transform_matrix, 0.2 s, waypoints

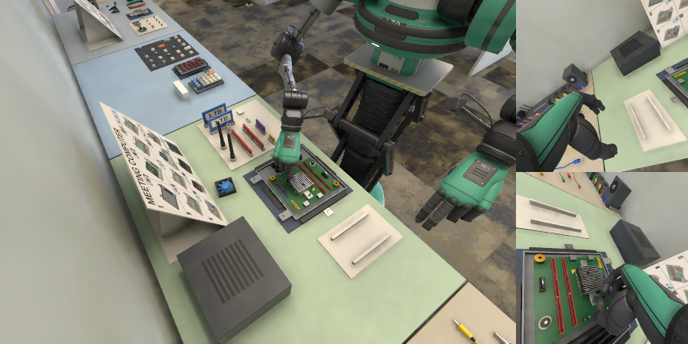R 440 -27 41, 0 1 -100, 83 56 0, 6, tips 17 31 107, 18 60 109, 6 43 66, -9 40 59, -21 40 54. L 413 328 212, 0 -1 -100, -100 1 0, 68, tips 15 -5 125, 23 -88 126, 6 -89 126, -10 -40 66, -21 -39 59. Base. Camera 846 295 703, -39 -47 -79, -72 69 -5
right matrix: -0.563 0.827 -0.001 0.440 0.827 0.563 0.010 -0.027 0.008 0.005 -1.000 0.041; gripper: 0.006; thumb: 0.017 0.031 0.107; index: 0.018 0.060 0.109; middle: 0.006 0.043 0.066; ring: -0.009 0.040 0.059; little: -0.021 0.040 0.054
left matrix: -0.013 -1.000 0.005 0.413 -1.000 0.013 -0.007 0.328 0.007 -0.005 -1.000 0.212; gripper: 0.068; thumb: 0.015 -0.005 0.125; index: 0.023 -0.088 0.126; middle: 0.006 -0.089 0.126; ring: -0.010 -0.040 0.066; little: -0.021 -0.039 0.059
base: 0.000 0.000 0.000

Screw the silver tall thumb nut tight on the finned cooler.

right matrix: -0.555 0.832 -0.001 0.441 0.832 0.555 0.009 -0.027 0.008 0.004 -1.000 0.040; gripper: 0.000; thumb: 0.019 0.049 0.096; index: 0.022 0.040 0.095; middle: 0.006 0.043 0.064; ring: -0.010 0.041 0.058; little: -0.021 0.041 0.052
left matrix: -0.013 -1.000 0.004 0.413 -1.000 0.013 -0.007 0.329 0.007 -0.004 -1.000 0.212
